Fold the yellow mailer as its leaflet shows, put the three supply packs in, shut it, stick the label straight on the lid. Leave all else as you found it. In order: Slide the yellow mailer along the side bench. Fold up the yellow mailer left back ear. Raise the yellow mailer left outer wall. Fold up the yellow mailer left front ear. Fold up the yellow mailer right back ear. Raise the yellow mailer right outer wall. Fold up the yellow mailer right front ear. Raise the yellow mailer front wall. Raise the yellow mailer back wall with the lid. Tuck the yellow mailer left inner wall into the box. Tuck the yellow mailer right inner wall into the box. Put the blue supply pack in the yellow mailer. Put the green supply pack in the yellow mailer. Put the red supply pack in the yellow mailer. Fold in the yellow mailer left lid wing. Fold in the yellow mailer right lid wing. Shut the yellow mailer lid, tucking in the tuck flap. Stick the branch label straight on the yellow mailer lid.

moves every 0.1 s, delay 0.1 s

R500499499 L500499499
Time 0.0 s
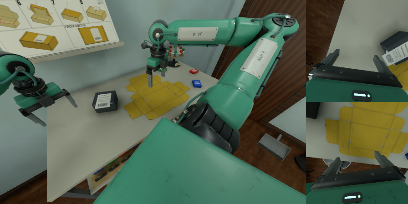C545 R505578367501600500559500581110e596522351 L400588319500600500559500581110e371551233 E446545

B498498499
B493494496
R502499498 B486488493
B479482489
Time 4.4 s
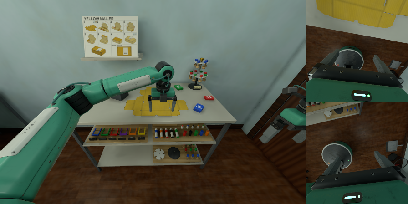C535 R611581304500600499600500500110e652525221 L511592361500600500600500500110e424555334 E500535

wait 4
L501499498500500499500
L504501495498499497500
L508503490495497495500
L512504486493495493500e499508500
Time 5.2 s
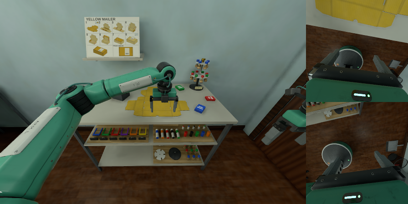C535 R612581304500600499600500499110e652525220 L512592360502600499600498500110e425556334 E500535

L517504482490493490500e499509500
L521503478487491487500e498513500
L525501473484489486500e499518500
L528497469480486485500e500520500
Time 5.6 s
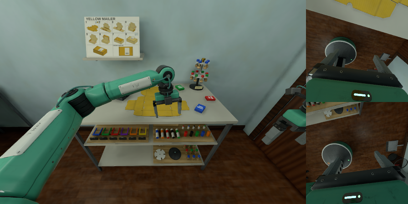C535 R612581304500600499600500499110e652525220 L520593353517597485598485511110e424559334 E500535

L530493466476484484500e498524499
L531487466471483483500e497527498
L531478466466481483500e496529497
L529469469461480485500e497531496
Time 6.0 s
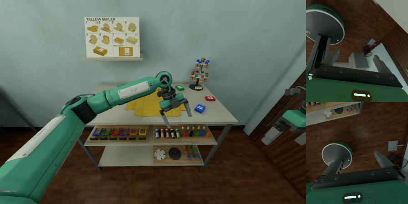C535 R612582304500600499600500499110e652525220 L533591339544581460587473541110e423569334 E500535

L526461474456479486500e497533495
L522453483450479488500e496534493
L517446496445479489500e496534492
L512442513441480491500e496533491
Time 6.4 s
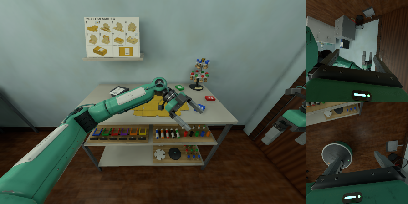C535 R612581304500600499600500499110e652525220 L545575328572535440565497576110e421582332 E500535

L506444531438481492500e495531490
L501451549438481493500e495525491
L496461564441482494500e495518493
L492472574444482495500e496511495
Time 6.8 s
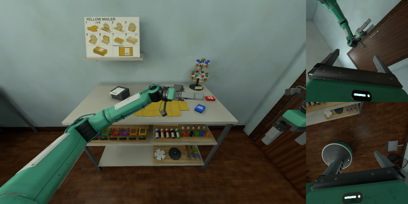C535 R612581304500600499600500499110e652525220 L549553340589478459545560566110e419594328 E500535

L488482581447481495500e496506497
L483493584450481495500
L477503584452480495500
L471511581453479495500
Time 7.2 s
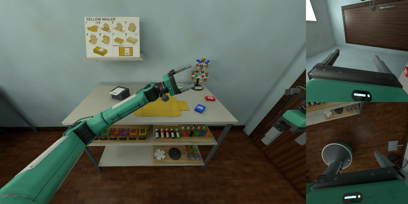C535 R612581304500600499600500499110e652525220 L545545374591460511539591514110e417596327 E500535

L466520577454479494500
L461527570456479493500
L457533562457478492500
L455537552459478492500e497492502
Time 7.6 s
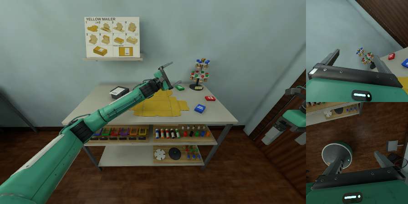C535 R612581304500600499600500499110e652525220 L531553407577477560550580466110e414593327 E500535

L454541542460478492500e496490502
L452542532462477493500e496490502
L453543522465478493500e497493502
L455540513468478494500e497491502
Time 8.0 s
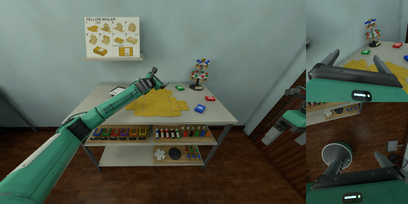C535 R612582303500600499600500499110e652525220 L512571426552514584572545448110e412590328 E500535

L457537505469479494500e498492502
L459534499472480495500e499493502
L462532494474480496500e498493501
L466527490476481497500e500492502
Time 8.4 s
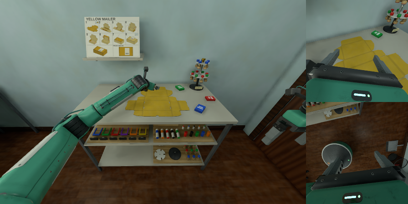C535 R612581303500600499600500499110e652525220 L494588430528550582590516460110e410588328 E500535

L469522486479483498500e500494502
L473518485481485499500e500495501
L476515485484487499500e499495501
L480512486486489499500e499495501
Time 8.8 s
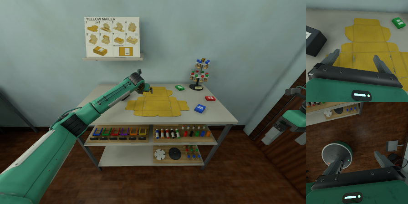C535 R612581303500600499600500499110e652525220 L480598425511573567598503482110e409585328 E500535

L483510487488490500500e500495501
L486506488490492500500
L490504491493494500500
L493502494496496500500
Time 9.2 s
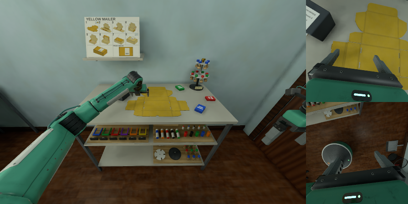C535 R612581303500600499600500499110e652525220 L473603419502584554600500496110e408583328 E500535

L496501496498498500500
hold
hold
hold
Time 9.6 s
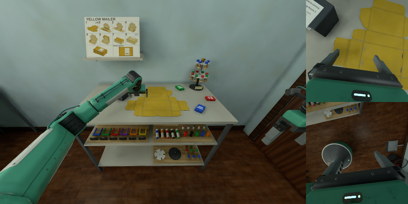C535 R612581303500600499600500499110e652525220 L471604418500587550600500500110e408583328 E500535

hold
hold
L499498498
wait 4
R498499500501501501500
R495500502502503503500
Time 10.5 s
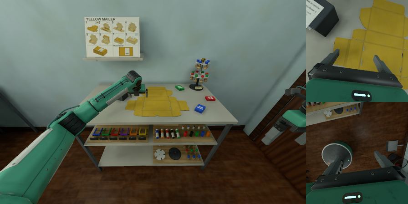C535 R612581304500600499600500499110e652525220 L471604418500586550600500500110e407583328 E500535

R492501506502506506500
R488501510503509509500
R484501514504512513500
R480500517505515516500e508521505
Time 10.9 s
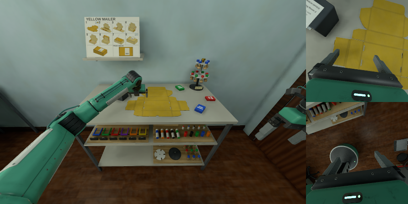C535 R608582307489599504599511489110e653528221 L471604418500586550600500500110e407583328 E500535

R477498520505517519500e508524507
R474496524504520523500e508527510
R472492528502522526500e509531512
R469487532500524529500e508532517
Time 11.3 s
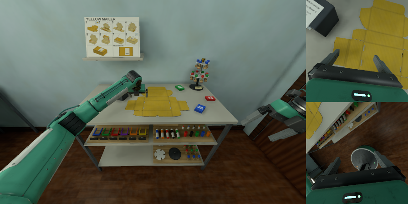C535 R598581317462591516584541464110e656537223 L471604418500586550600500500110e407583328 E500535

R468482535498525533500e507533518
R468476537495526537500e506536519
R468468542492526542500
R471460547487526548500
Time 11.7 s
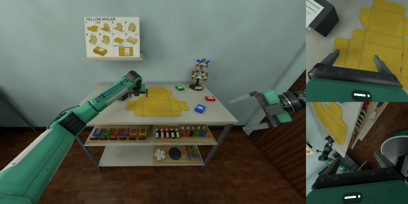C535 R584573333431565533535569437110e659551230 L471604418500586550600500500110e407583328 E500535

R478454552482526554500
R488452557478525558500e498533533
R498454561474523560500e494531537
R506460564470520561500e491529541
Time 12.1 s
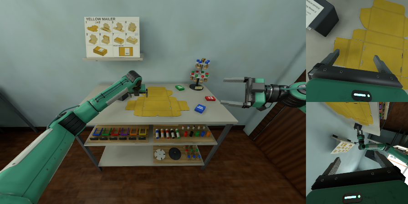C535 R577554357416512552457542420110e659566243 L471604417500586550600500500110e407583328 E500535

R512472566466518562500
R516484568464515562500
R516498569463513561500
R513513568462512560500
